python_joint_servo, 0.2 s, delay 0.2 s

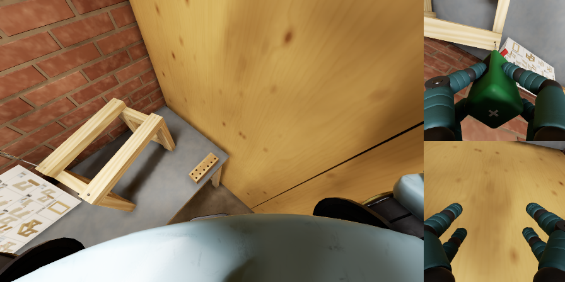R joints 158 3 -118 65 130 -105 -4, 445 -60 1558, 35 -28 -90, 64 77 1, 78, tips 19 -47 131, 19 47 131, -19 47 131, -19 -47 131. L joints 142 82 -124 72 90 -107 -33, 404 600 1312, 2 2 -100, -94 34 -1, 16, tips 20 16 128, 19 -17 129, -19 -17 129, -19 17 129. Torso joints 912. Base. Camera 121 -5 1596, 51 -7 -86, -13 -99 0
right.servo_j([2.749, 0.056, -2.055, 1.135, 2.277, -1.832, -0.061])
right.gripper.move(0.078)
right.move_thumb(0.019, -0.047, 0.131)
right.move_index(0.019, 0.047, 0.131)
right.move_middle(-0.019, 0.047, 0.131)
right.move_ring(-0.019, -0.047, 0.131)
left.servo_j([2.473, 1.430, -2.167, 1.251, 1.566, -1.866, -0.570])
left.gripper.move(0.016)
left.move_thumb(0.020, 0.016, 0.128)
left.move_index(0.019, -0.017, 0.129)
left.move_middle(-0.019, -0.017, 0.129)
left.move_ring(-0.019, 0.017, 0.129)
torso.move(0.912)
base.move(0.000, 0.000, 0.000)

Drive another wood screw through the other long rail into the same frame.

right.servo_j([2.750, 0.058, -2.055, 1.138, 2.277, -1.831, -0.060])
right.gripper.move(0.077)
left.servo_j([2.452, 1.448, -2.168, 1.260, 1.572, -1.837, -0.571])
left.gripper.move(0.001)
left.move_thumb(0.018, -0.019, 0.103)
left.move_index(0.019, 0.032, 0.082)
left.move_middle(-0.019, 0.032, 0.082)
left.move_ring(-0.019, -0.033, 0.082)
